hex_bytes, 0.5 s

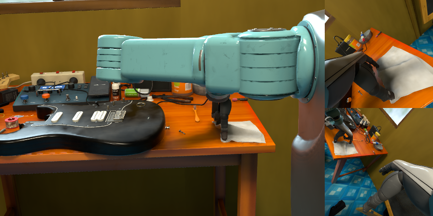R 504 253 1008, 0 100 0, -44 0 90, 96, tips 15 -12 123, 21 106 124, 4 106 125. L 142 439 1076, 0 100 1, 1 1 -100, 59, tips 18 6 123, 16 -94 126, 6 -43 74. Camera 453, -1 33 94, 100 4 0

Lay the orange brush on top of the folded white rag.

8008008008008008000008008008008008008008008008007F58035B58008008004787DB83180D7FF77F7E4800800800
